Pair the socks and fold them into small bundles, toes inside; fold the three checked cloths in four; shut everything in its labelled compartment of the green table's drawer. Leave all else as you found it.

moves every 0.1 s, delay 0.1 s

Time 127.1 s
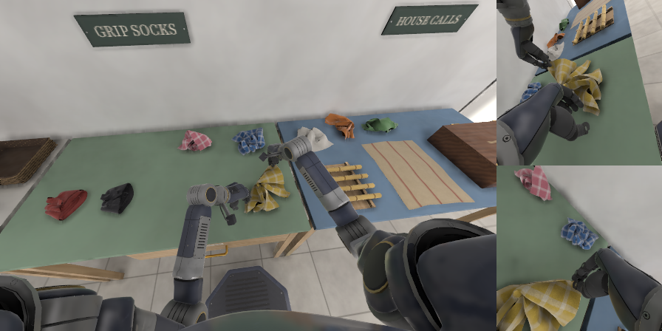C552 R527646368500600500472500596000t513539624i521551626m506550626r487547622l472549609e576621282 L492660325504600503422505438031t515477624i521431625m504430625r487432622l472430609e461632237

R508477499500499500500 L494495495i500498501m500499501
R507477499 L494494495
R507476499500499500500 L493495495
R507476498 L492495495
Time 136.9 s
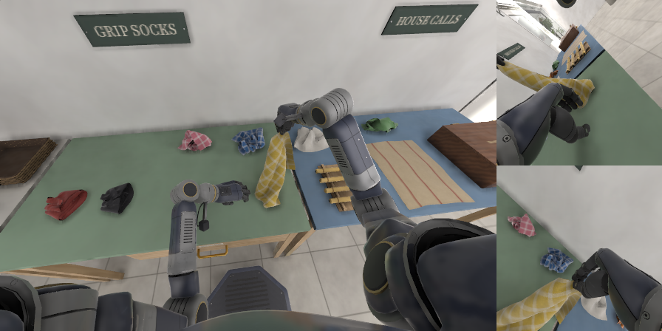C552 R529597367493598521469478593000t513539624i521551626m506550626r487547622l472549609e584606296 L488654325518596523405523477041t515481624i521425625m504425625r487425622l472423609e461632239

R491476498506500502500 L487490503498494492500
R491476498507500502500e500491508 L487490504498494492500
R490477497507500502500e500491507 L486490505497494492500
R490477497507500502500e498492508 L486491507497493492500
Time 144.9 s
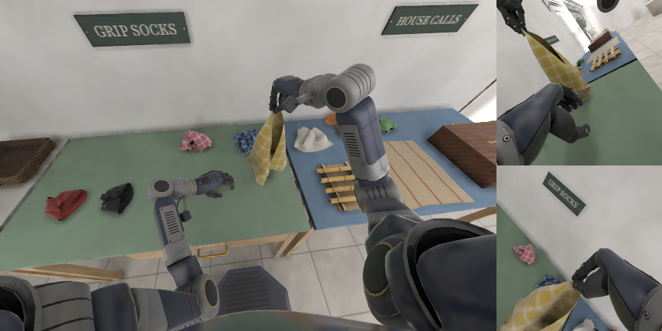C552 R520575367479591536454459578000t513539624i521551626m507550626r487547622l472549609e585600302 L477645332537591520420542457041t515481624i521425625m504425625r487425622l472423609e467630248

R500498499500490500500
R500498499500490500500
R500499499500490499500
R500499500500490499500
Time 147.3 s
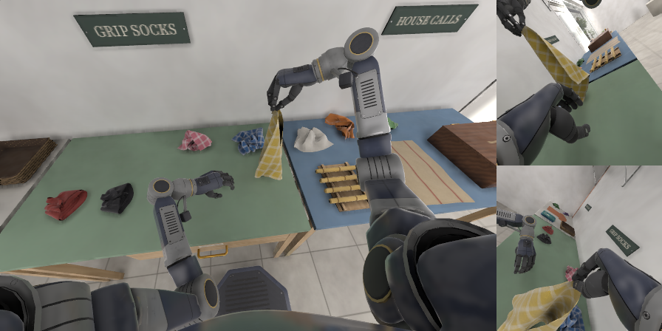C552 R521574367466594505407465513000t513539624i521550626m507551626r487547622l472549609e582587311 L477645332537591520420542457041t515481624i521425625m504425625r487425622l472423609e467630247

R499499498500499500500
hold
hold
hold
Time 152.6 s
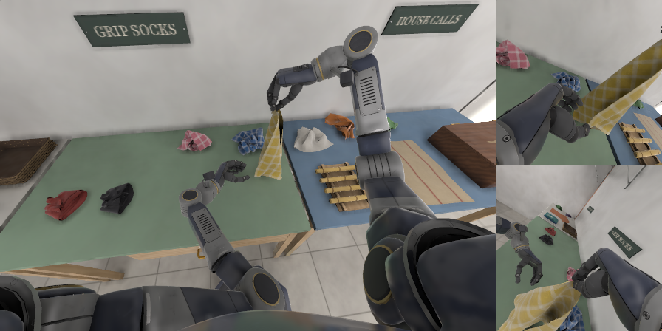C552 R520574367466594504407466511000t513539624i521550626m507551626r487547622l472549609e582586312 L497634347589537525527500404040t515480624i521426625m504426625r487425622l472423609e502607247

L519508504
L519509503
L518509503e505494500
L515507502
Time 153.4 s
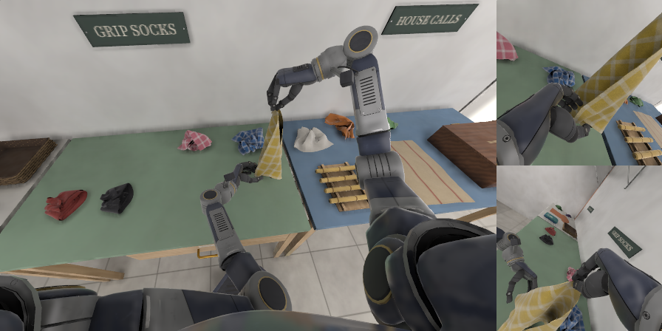C552 R520574367466594504407466511000t513539624i521550626m507551626r487547622l472549609e581586312 L509640350589537525527500404040t515480624i521426625m504426625r487425622l472423609e504604245

hold
Lt500496500i500504500m500503500r500505500l500504500
Li500505500m500504500r500506500l500505500
Lt500496500m500504500r500506500l500505500
Lt500496500i500505500m500504500r500506500l500505500
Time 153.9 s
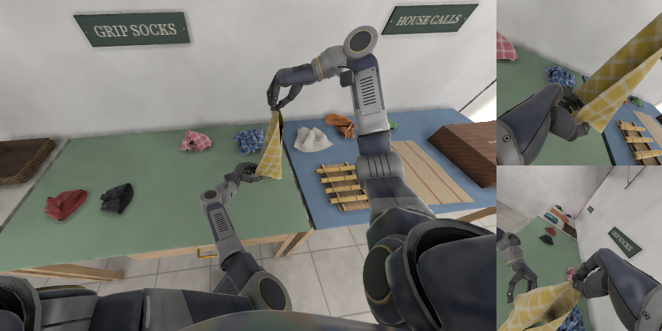C552 R520574367466594504407466511000t513539624i521550626m507551626r487547622l472549609e581586312 L510640350589538525527500404033t515477624i521430625m504429625r487430622l472428609e504604245

Li500505500m500504500r500506500l500505500
Lt500497500i500505500m500504500r500506500l500505500
Lt500496500i500505500m500504500r500506500l500505500
Li500505500m500504500r500506500l500505500
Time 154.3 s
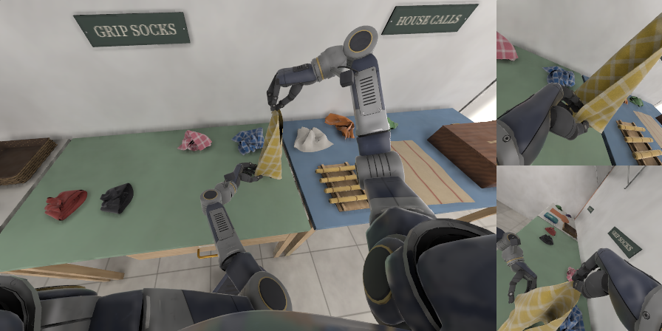C552 R520574367466594504407466511000t513539624i521550626m507551626r487547622l472549609e581586312 L510640350589538525527500404024t515473624i521436625m504434625r487437622l472434609e504604245

Lt500496500i500505500m500504500r500506500l500505500
Lt500496500i500505500m500504500r500506499l500505500
Lt500496500i500505500m500504500r500506499l501505500
Lt500496500i500505500m500504500r500506500l501506500
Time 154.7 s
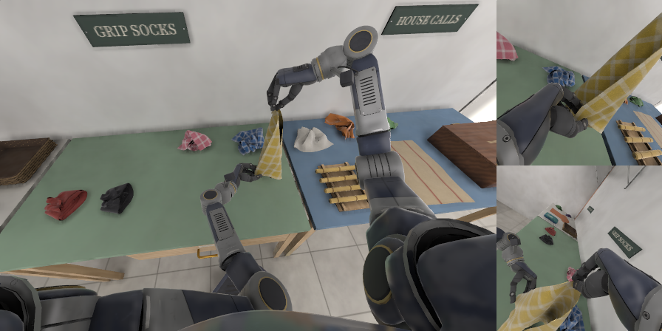C552 R520574367466594504407466511000t513539624i521550626m507551626r487547622l472549609e581586312 L510640350589538525527500404014t516469624i521442625m504439625r487445622l472440609e504604245

Lt499496500i500505500m500504500r500505500l500505500
Lt499496500i500506500m500504500r500505500l500505500
Lt500495500m500504500r501500500
Lt500495500i500504499m500504500r500501500l500503500
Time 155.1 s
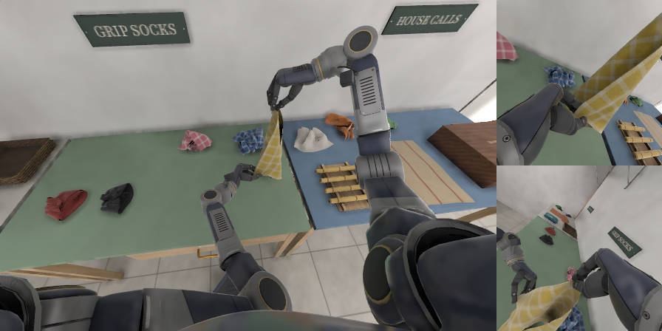C552 R520574367466594504407466511000t513539624i521550626m507551626r487547622l472549609e581586312 L510640350589538525527500404003t515464624i521448626m504444625r487451622l472446609e504604245

Lt500495500i500505498m500505500r500502500l500504500
Lt500494499m500505500
Lt500493500m500505500
Lt501494500i500503499m500505500
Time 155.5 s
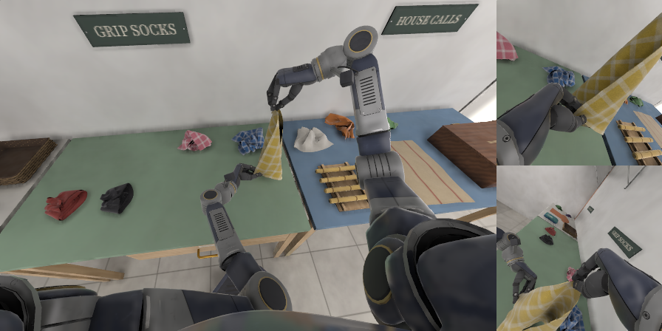C552 R520574367466594504407466511000t513539624i521550626m507551626r487547622l472549609e581586312 L510640350589538525527500404000t514461625i522449626m504449625r487453622l472451609e504604245

Lt502486495i499507497m500503498
Lt503473488i498515494m501507496
Lt505464481i497520491m501509494
hold
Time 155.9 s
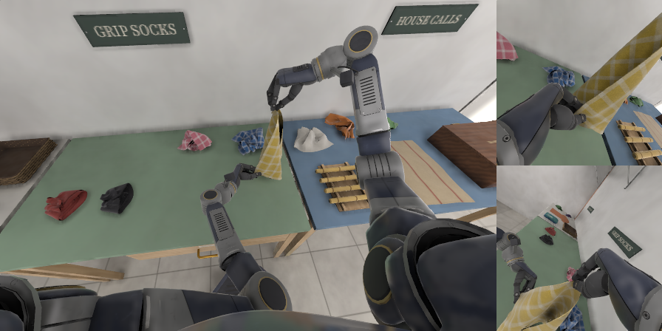C552 R520574367466594504407466511000t513539624i521550626m507551626r487547622l472549609e581586312 L510640350589538525527500404000t515458625i524450626m504450625r487453622l472451609e504604245

Lt504468483
hold
hold
hold
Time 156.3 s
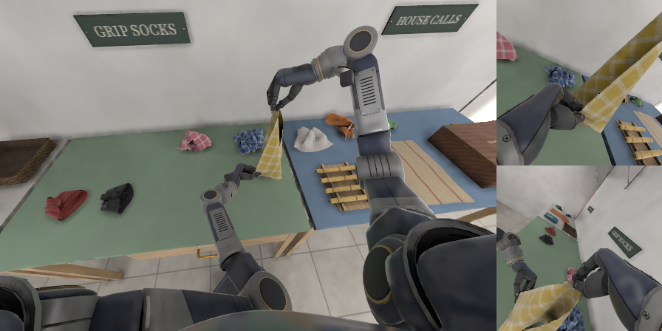C552 R520574367466594504407466511000t513539624i521550626m507551626r487547622l472549609e581586312 L510640350589538525527500404000t513457624i522450626m502451625r487453622l472451609e504604245

hold
hold
hold
hold
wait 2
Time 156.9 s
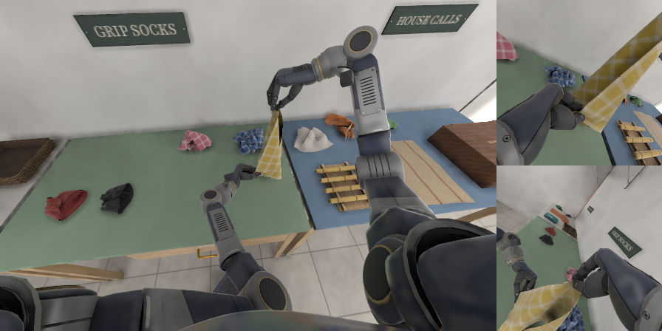C552 R520574367466594504407466511000t513539624i521550626m507551626r487547622l472549609e581586312 L510640350589538525527500404000t513457624i522450626m502451625r487453622l472451609e504604245

hold
hold
R501499499500503500500 L496496500500501503500
R503499500500506500500 L493492502501501505500
R505500501500509500500 L491488504502502508500
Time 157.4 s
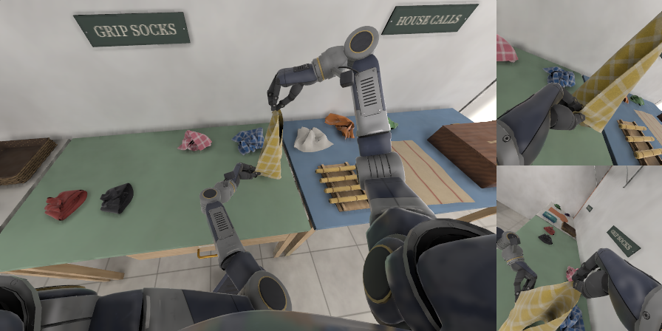C552 R521574367466594505407466514000t513539624i521550626m507551626r487547622l472549609e582586312 L509639350588540524526501403000t514457624i522450626m502451624r487453622l472451609e504604245

R506499501501511501500 L490485505502503510500m502508496
R507499502501513501500e510506491 L487483506502502511500
R508499503500514500500 L487482507503502511500
R508500504500513500500 L487482507503503512500
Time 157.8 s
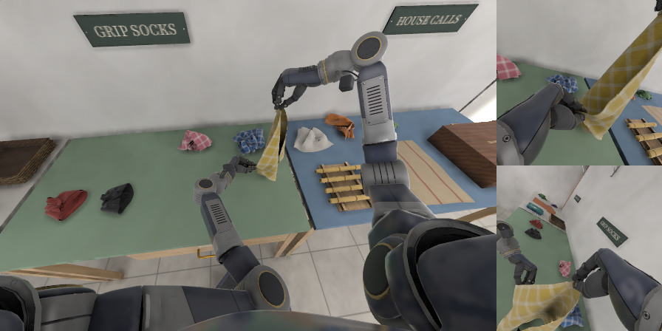C552 R524574369466594511411465530000t513539624i521550626m507551626r487547622l472549609e585589308 L504633353582552523522508403000t514456624i522450626m503451625r487453622l472451609e504604248

R507500504501513501500 L486482508502503512500
R507500504501514501500 L485481509502502511500
R507500505500513500500 L485480509503501511500
R508501506500513500500 L484480510503501512500
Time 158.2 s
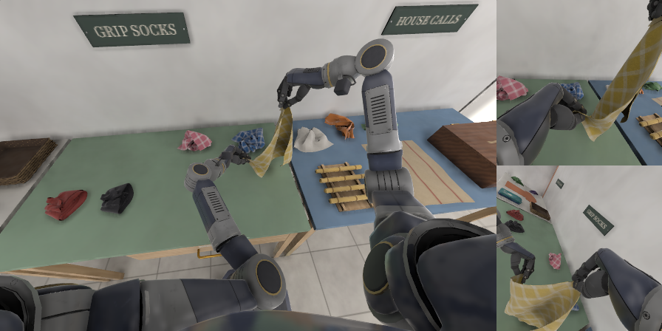C552 R528575371468593518420464547000t513539624i521550626m507550626r487547622l472549609e588592305 L498626357572565522516515402000t514456624i522449626m503451625r487453622l472451609e503604254

R508502506501513501500 L484480510503501511500e499493519
R507504507501514501500 L484480511503501511500
R507505508501514501500 L484479512503501511500
R507506508501513500500 L483479513503500512500
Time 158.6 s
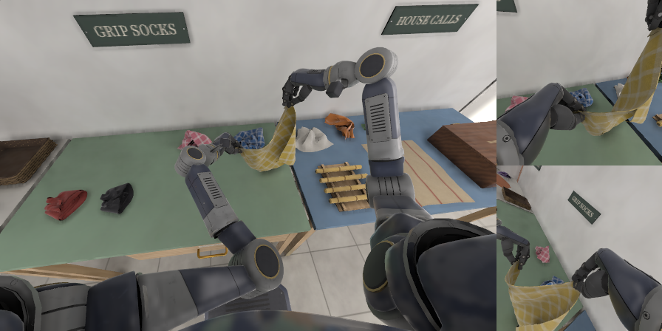C552 R532576375472593525431462562000t513539624i521550626m507550626r487547622l472549609e589595302 L490617363560576524511521403000t513455624i522449626m503451625r487453622l472451609e502602261

R506506508501513500500 L484479512503500512500
R505506508501513501500 L486478512503500511500
R505506508501513502500 L486477512504500511500
R505507508500513503500e500506495 L487476512505499511500
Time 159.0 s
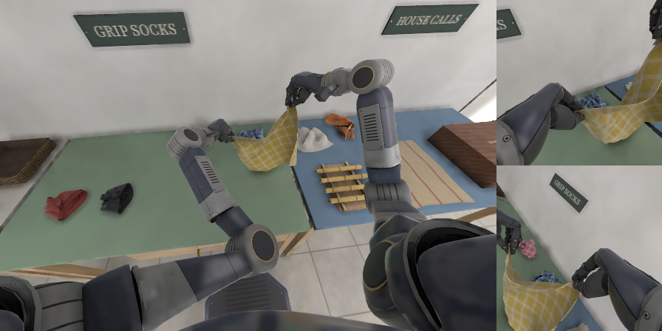C552 R535579380476592531446461574000t513539624i521550626m507550626r487547622l472549609e589598300 L484608369546585527507527404000t513455624i522449626m503451625r487453622l472451609e500599269

R505508508499513504500 L488476512505498511500
R505508508500513504500 L489476512505497512500e500490511
R504510508500512504500 L489475512505497512500e500489511
R503510508499512504500 L490475512505498511500
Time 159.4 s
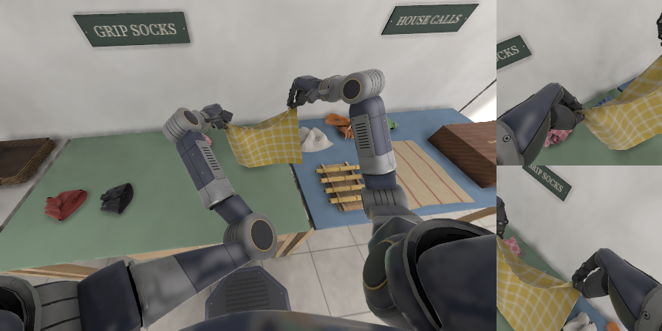C552 R538583384477591535464459583000t513539624i521550626m507551626r487547622l472549609e588602298 L478598375529589535504535406000t513455623i522449626m503451625r487453622l472451609e499595274

R502510508499512504500 L491476511505498510500
R501508506500510503500 L493480509504498509500
R500506504500507502500 L495485506503498507500
R500503501 L497492503
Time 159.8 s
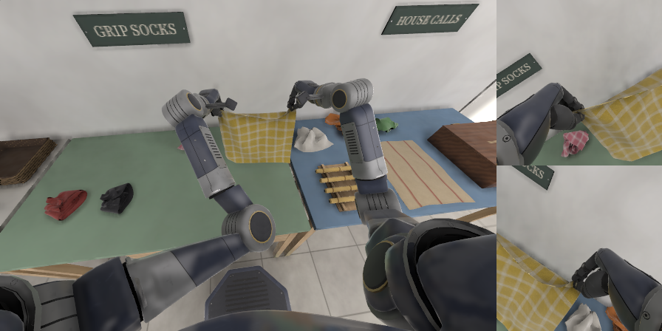C552 R540587388478590538480458588000t513539624i521550626m507551626r487547622l472549609e585605296 L474589380515590541501541409000t513454623i522449626m503451625r487453622l472451609e499592278

R500501499500501500500
L499499498
R499499499
hold
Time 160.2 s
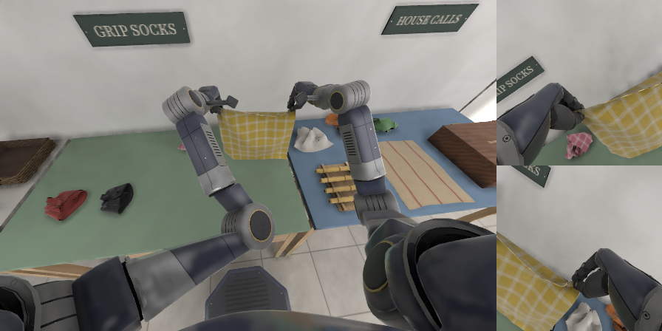C552 R540588388478590538482458589000t513539624i521550626m507551626r487547622l472549609e585606296 L474588381513590542501542409000t513454623i522449626m503451625r487453622l472451609e498592279

hold
hold
R499498499
hold
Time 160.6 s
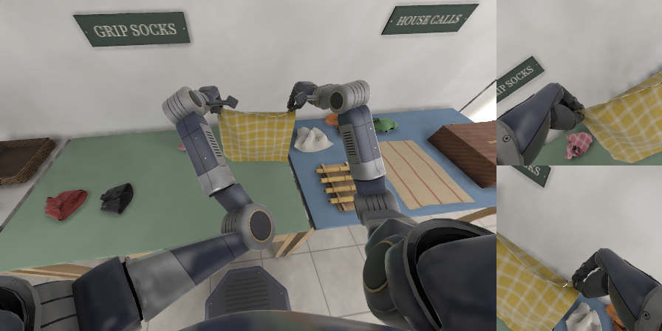C552 R540588388478590538482458589000t513539624i521550626m507551626r487547622l472549609e585606296 L474588381513590542501542409000t513454623i522449626m503451625r487453622l472451609e498592279

hold
hold
hold
hold
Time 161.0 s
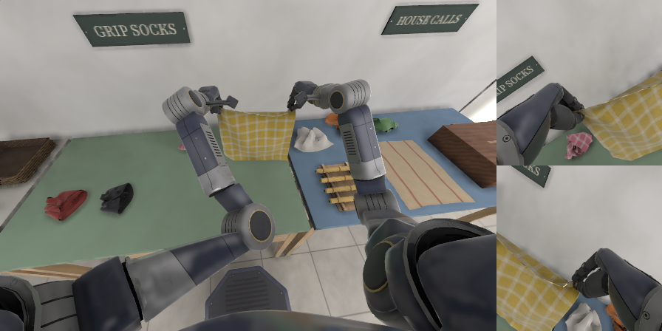C552 R540588389478590538482458589000t513539624i521550626m507551626r487547622l472549609e585606296 L474588381513590542501542409000t513454623i522449626m503451625r487453622l472451609e498592279

hold
hold
hold
hold
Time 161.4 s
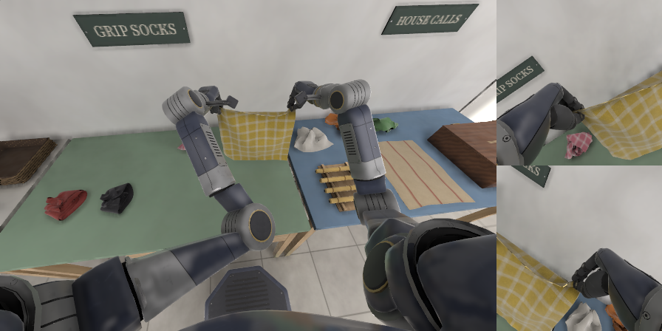C552 R540588389478590538482458589000t513539624i521550626m507551626r487547622l472549609e585606296 L474588381513590542501542409000t513454623i522449626m503451625r487453622l472451609e498592279

hold
hold
hold
hold
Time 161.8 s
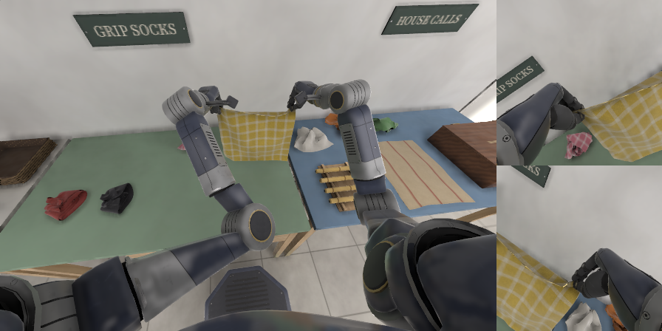C552 R540588389478590538482458589000t513539624i521550626m507551626r487547622l472549609e585606296 L474588381513590542501542409000t513454623i522449626m503451625r487453622l472451609e498592279

hold
hold
hold
hold
hold
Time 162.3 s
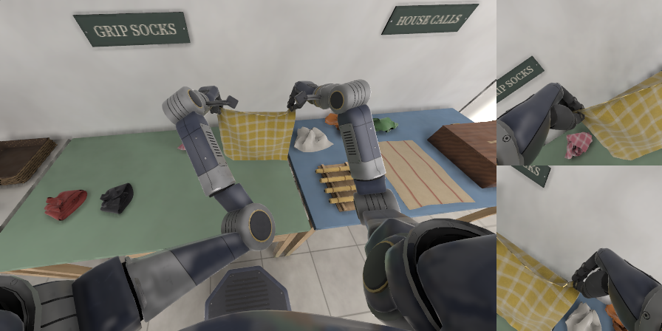C552 R540588389478590538482458589000t513539624i521550626m507551626r487547622l472549609e585606296 L474588381513590542501542409000t513454623i522449626m503451625r487453622l472451609e498592279

hold
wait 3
L499499499e490510504
Le481520506
L498500499e476523507
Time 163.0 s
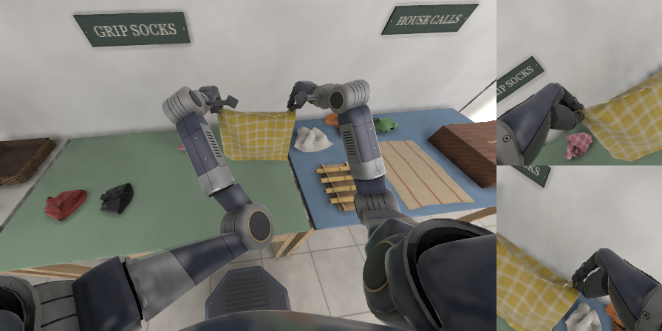C552 R540588389478590538482458589000t513539624i521550626m507551626r487547622l472549609e585606296 L474587381514590542501542409000t513454623i522449626m503451625r487453622l472451609e497594279

Le475521507
Le475519506
R499499498 Le475517506
Le474515507
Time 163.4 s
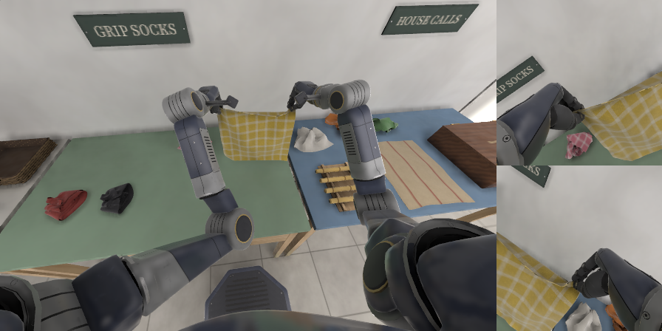C552 R540588389478590538482458589000t513539624i521550626m507551626r487547622l472549609e585606296 L474588381513590542501542409000t513454623i522449626m503451625r487453622l472451609e487603282

R499502496 L498502496e479514503
R499506492 L498507491
R500511486 L498511485
R501516480 L498516480
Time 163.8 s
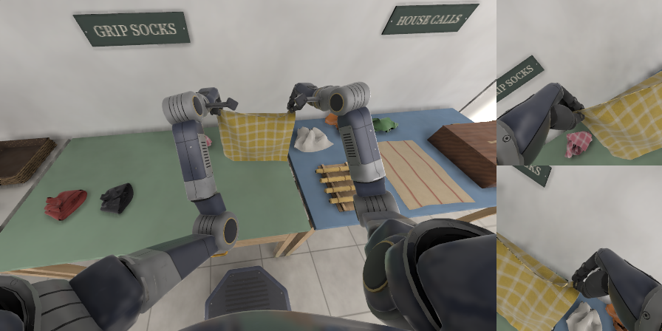C552 R540589387478590538482458589000t513540624i521550626m507551626r487547622l472549609e585607294 L474589380513590542501542409000t513454623i522449626m503451625r487453622l472451609e479609282

R501519477500499500500 L498519477
R501521477 L497521477
R501522478500499500500 L498523477
R501522478 L500523478500501501500
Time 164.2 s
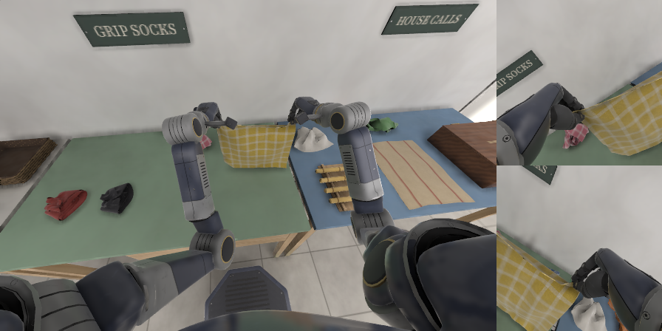C552 R540598378478590538481458589000t513540624i521550626m507551626r487547622l472549609e583616285 L473597371513590542501542409000t513454623i522448626m503451625r487453622l472451609e476618273

R501522478500499499500 L501523478
R501523478 L501523477
R502523478e486516469 L501523478
R501523478500499499500 L502523478500501501500
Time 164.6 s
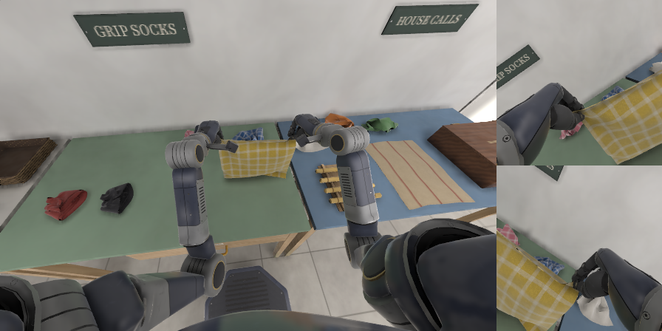C552 R541608369478590538480458588000t513540624i521550626m507551626r487547622l472549609e577625272 L474608361513590542500543410000t513454623i522448626m503451625r487453622l472451609e470626260

R502524478 L502524478
R502524478500500499500 L502524478499501501500
R502523478500500499500 L502523478
R502522477500499498500 L502523478500500501500
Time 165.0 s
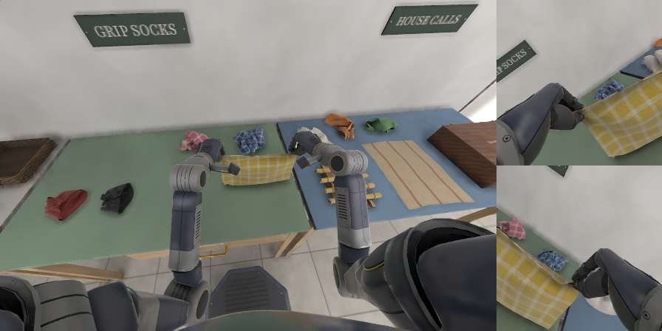C552 R542619360478590538479457588000t513540624i521550626m507551626r487547622l472549609e566632257 L475619352512590542498542409000t513454623i522448626m503451625r487453622l472451609e459632247

R501522477499499498500 L502523478499501501500
R502522477498499499500 L503522477498501501500
R502522477498499499500 L503522477498501501500
R502522477498500498500 L503522477497500501500
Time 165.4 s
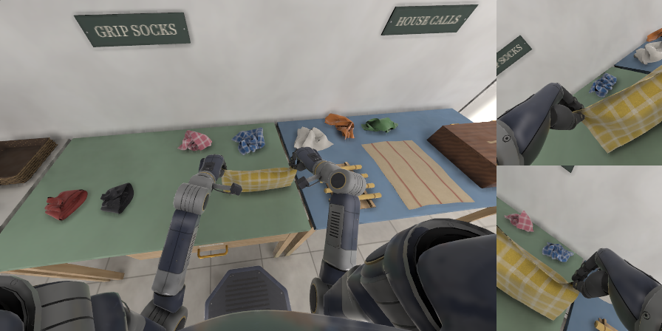C552 R543629350480591537477459588000t513540624i521550626m507551626r487547622l472549609e548634245 L476629343511591540497541409000t513454623i522448626m503451625r487453622l472451609e446634236

R502522476497500498500 L503522476497500501500
R503522476497499498500 L503521476498501501500
R503521476498499498500 L503521476498501501500
R503520475498499498500e468487489 L503520476497501501500
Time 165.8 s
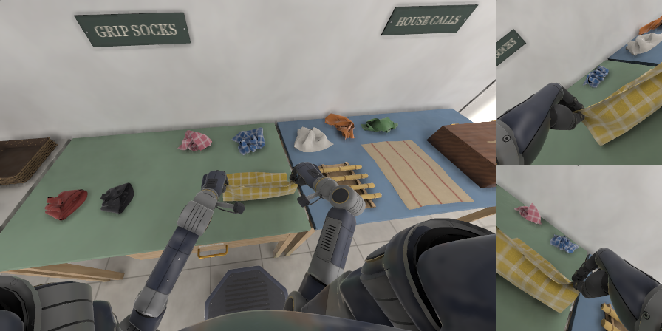C552 R545639340482592534475462589000t513540624i521550626m507551626r487547622l472549609e530630238 L477639333510592537495538408000t513454623i522448626m503451625r487453622l472451609e433632227

R503519475497499498500e471487491 L503519475497501501500e473491490
R503518475 L503518474497500502500
R503517474498500498500 L504518474497500502500
R503517473497499497500 L504517474497501502500
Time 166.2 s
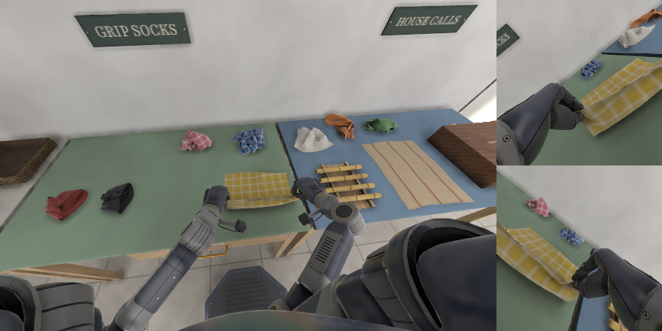C552 R546648330483594531474465590000t513540624i521550626m507551626r487547622l472549609e517625233 L478648322509594533494534406000t513454623i522448626m503451625r487453622l472451609e422629223

R503516472497499497500 L504516473497501503500
R503515472498500497500 L504515472497500503500
R503514472498500497500e483486493 L503514472497500502500
R503514473497499497500e485487495 L503514472497501502500
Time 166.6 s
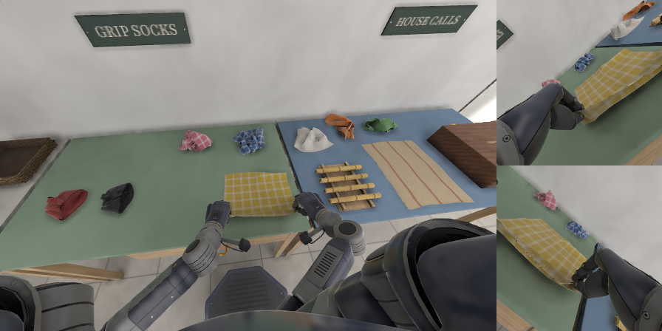C552 R547655318487595528472469591000t513540624i521550626m507551626r487547622l472549609e509618228 L480655310505595529492530405000t513454623i522448626m503451625r487453622l472451609e415625220

R503512476497499497500e489489495 L504512475498501502500
R503509481 L503509481498500502500
R502505487499500499500 L502505488
L502502494499500501500
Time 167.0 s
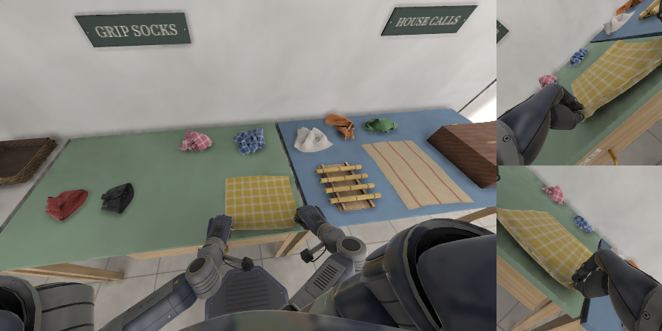C552 R548660307491596525470473592000t513540624i521550626m507551626r487547622l472549609e504613226 L481660300503596526491527404000t513454623i522448626m503451625r487453622l472451609e410622219

hold
hold
hold
hold
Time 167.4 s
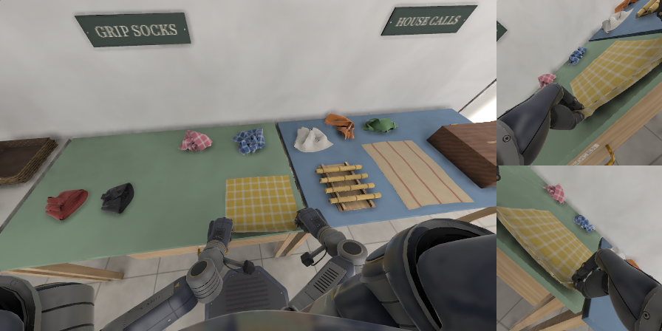C552 R548661306491597524470474592000t513540624i521550626m507551626r487547622l472549609e503613226 L481661298502597526491526404000t513454623i522448626m503451625r487453622l472451609e410622219

R501500499
R502501500 L501500500
hold
R501500500
hold
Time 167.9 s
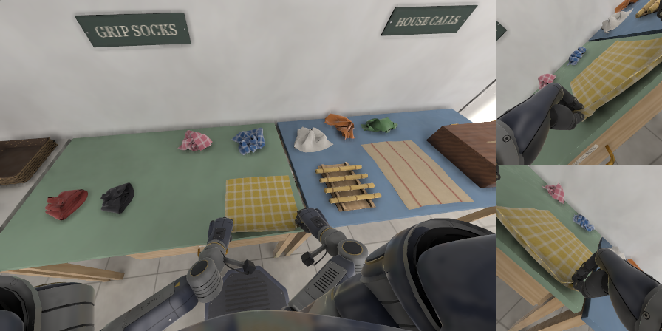C552 R549661306491597524470474592000t513540624i521550626m507551626r487547622l472549609e504613226 L481661298502597525491526404000t513454623i522448626m503451625r487453622l472451609e410622219

hold
R502494501499501499500 L501494502499500500500
R503488504497501499500 L501488506497500500500
R504483508496502499500 L500483511496500501500
R504481511495503498500 L500480515495500501500
